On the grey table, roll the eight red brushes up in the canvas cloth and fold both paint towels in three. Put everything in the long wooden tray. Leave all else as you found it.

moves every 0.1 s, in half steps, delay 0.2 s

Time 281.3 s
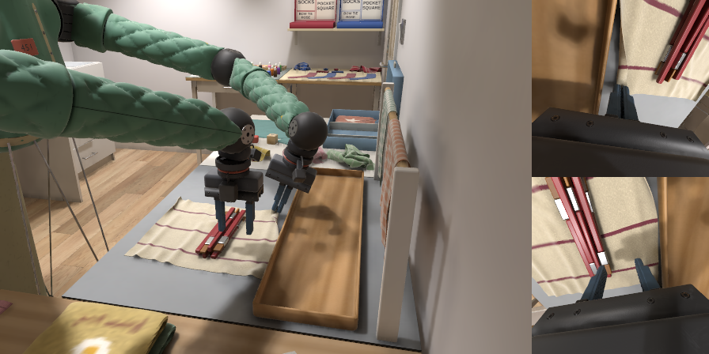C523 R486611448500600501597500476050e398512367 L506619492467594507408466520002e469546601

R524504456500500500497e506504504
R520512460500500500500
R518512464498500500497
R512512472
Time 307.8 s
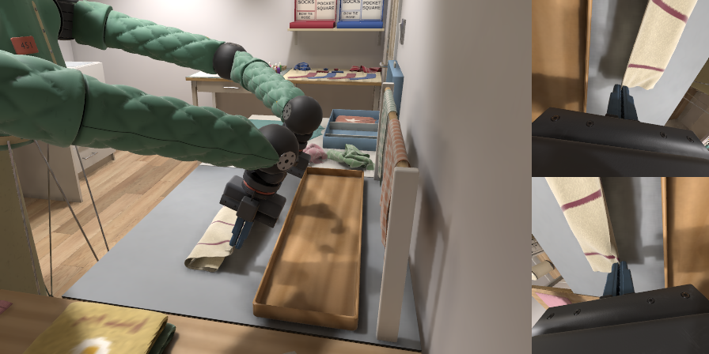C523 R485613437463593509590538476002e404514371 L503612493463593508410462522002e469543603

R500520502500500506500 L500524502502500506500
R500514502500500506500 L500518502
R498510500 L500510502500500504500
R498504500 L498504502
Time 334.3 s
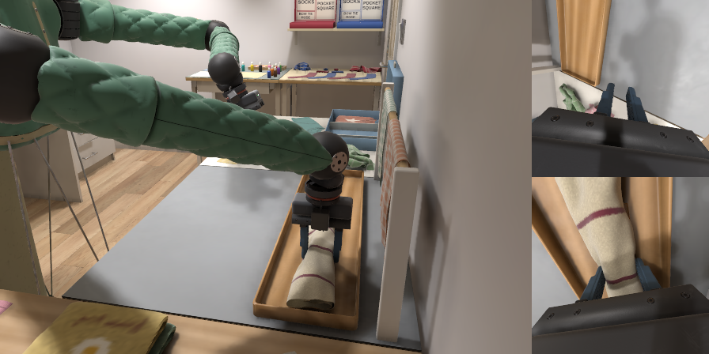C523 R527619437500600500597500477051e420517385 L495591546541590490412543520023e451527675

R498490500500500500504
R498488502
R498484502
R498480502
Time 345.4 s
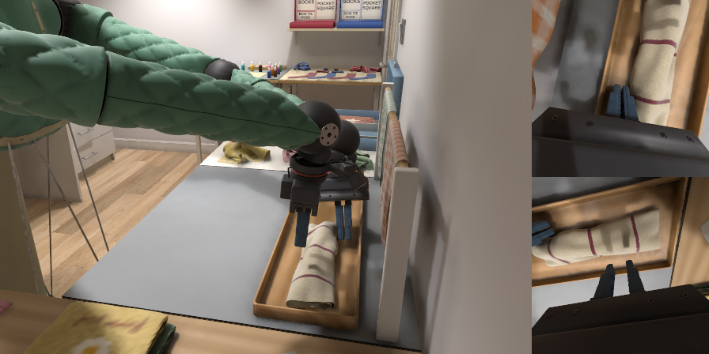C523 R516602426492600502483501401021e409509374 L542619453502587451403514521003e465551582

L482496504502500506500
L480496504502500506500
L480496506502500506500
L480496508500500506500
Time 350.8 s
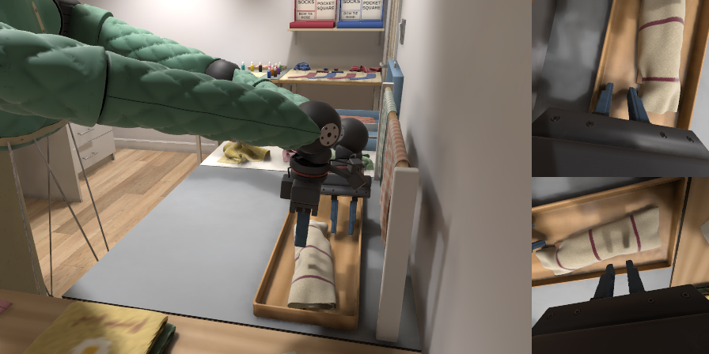C523 R516602426492600502483501401021e409509374 L542620462490588454402500522026e466552584

hold
L496492496
L492488488
L490486480
L488488478
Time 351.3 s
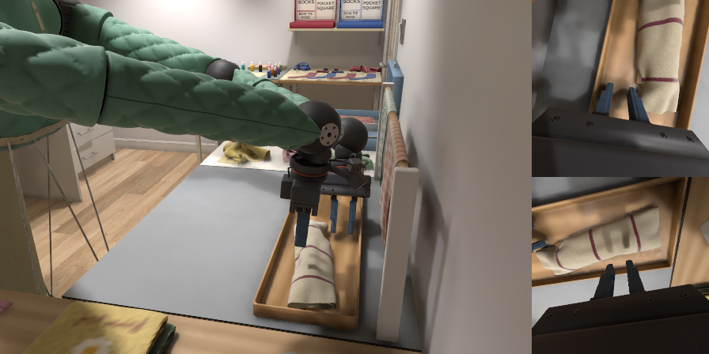C523 R516602426492600502483501401021e409509374 L541619460490588454402500522026e466551583

L486490480
L484494486
L484496490
L486498492
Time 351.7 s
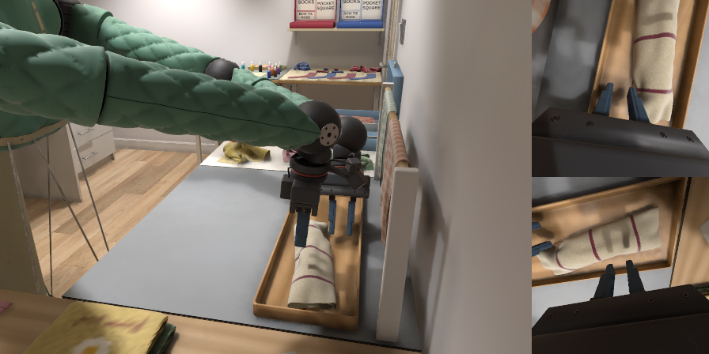C523 R516602425492600502483501401021e409509374 L539617456490588454402500522026e465551581

L488498494
L490498496
L494500500
L496502502
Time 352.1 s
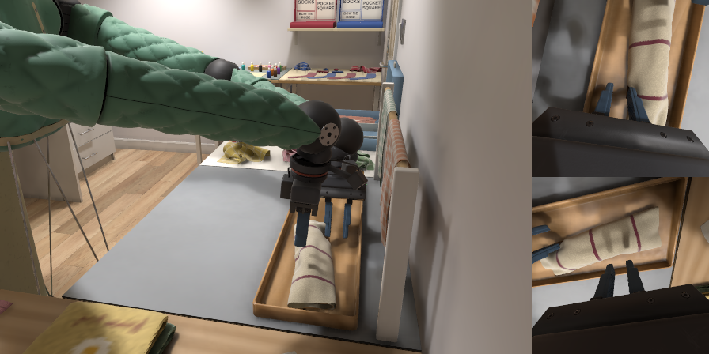C523 R516602426492600502483501401021e409509374 L537618454490588454402500522026e465551580

L496504502
L498504502
L498502502
L498500504
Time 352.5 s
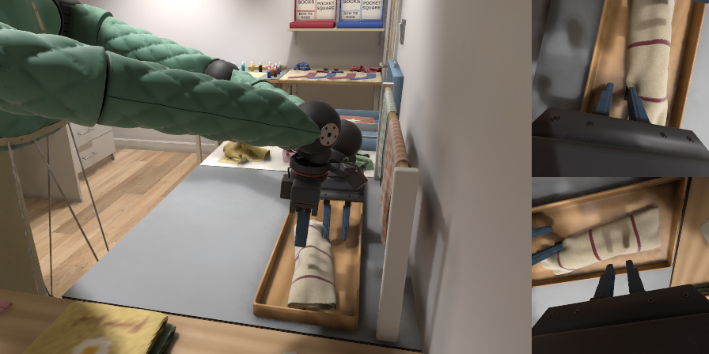C523 R516602426492600502483501401021e409509374 L537619454490588454402500522026e465552580

L498500504
hold
L498500502
hold
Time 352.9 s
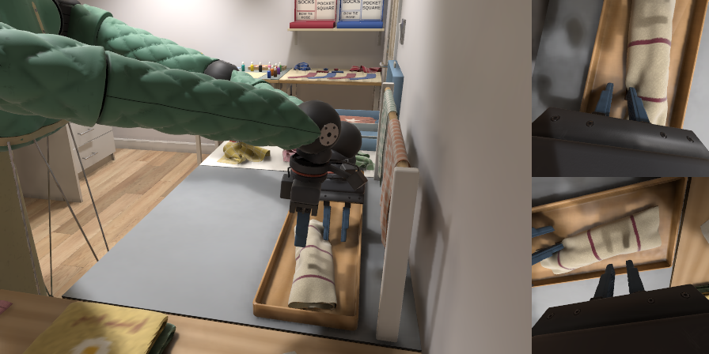C523 R516602426492600502483501401021e409509374 L537620454490588454402500522026e465552580

hold
hold
hold
hold
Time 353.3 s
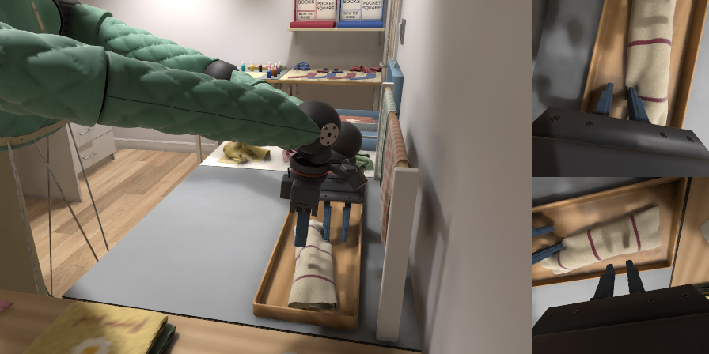C523 R516602426492600502483501401021e409509374 L537620454490588454402500522026e465552580

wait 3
L498500504
L498500506
L500500510
L504498514
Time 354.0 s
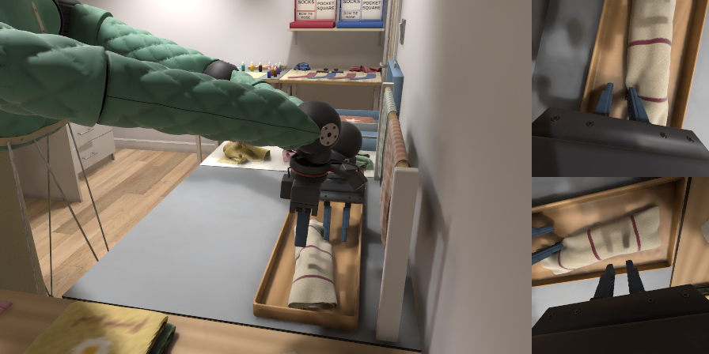C523 R516602426492600502483501401021e409509374 L537620454490588454402500522026e465552580

L506498518
L506498520
L506496520
L506496520
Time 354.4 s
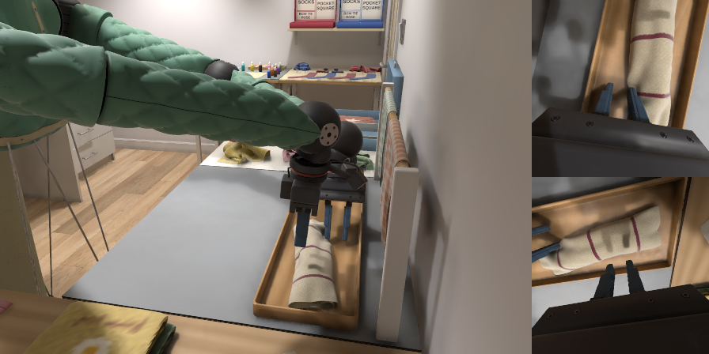C523 R516602426492600502483501401021e409509374 L538620457490588454402500522026e465552582

L504496516
L504496514
L502494512
hold
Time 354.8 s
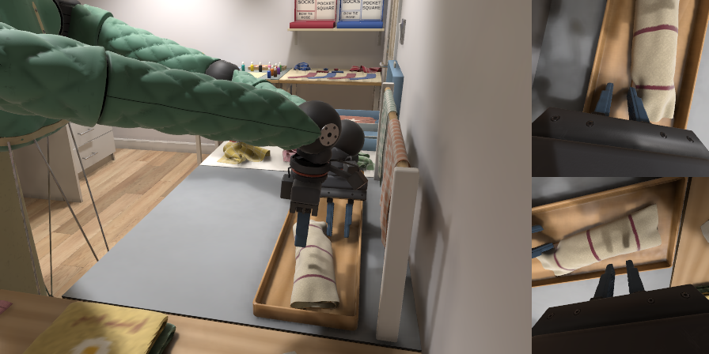C523 R516602426492600502483501401021e409509374 L540620460490588454402500522026e465552584

L500496506
hold
hold
hold
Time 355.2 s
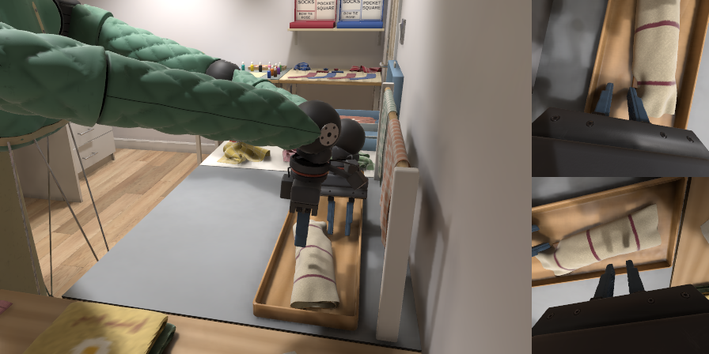C523 R516602426492600502483501401021e409509374 L540620461490588454402500522026e466552585

L496492502500500500495
L494490502500500500484
L490488500
L488488500500500500481
L488488500
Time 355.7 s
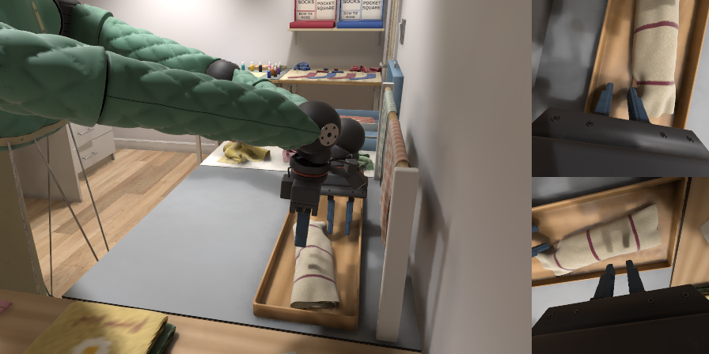C523 R516602426492600502483501401021e409509374 L539619461490588454402500522009e466552585

L488490498500500500495
L486494494
L486496490500500502500
L486498486500500504500
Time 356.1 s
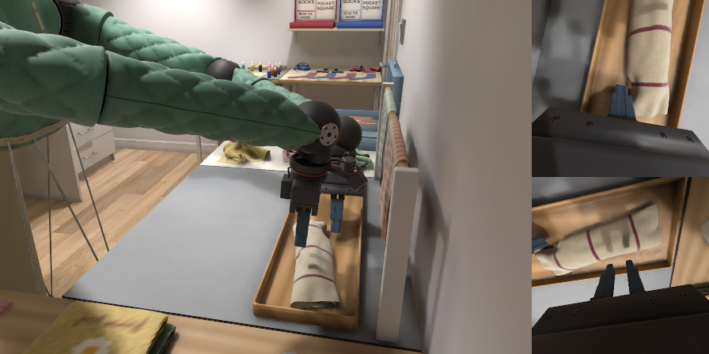C523 R516602426492600502483501401021e409509374 L537618460490588455402500522000e466551586

L488496484500500504500
L490496488
L492496494500500502500
L494500498
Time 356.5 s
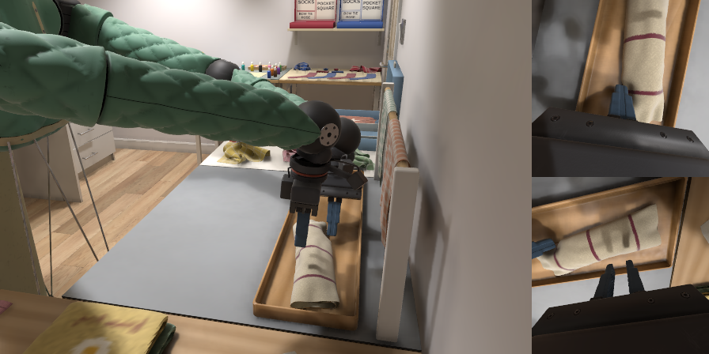C523 R516602425492600502483501401021e409509374 L535618457488588455402498522000e465552583

L496504500
L498504502
L498502502
L496500502
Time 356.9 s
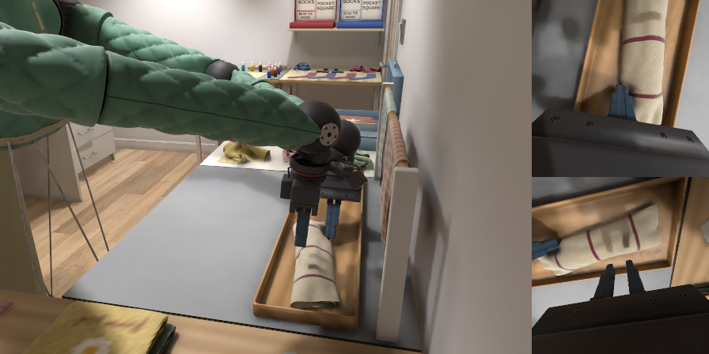C523 R516602426492600502483501401021e409509374 L535619456487588455402497522000e465552582

L494498502
L490498504
L488498504
L486498506
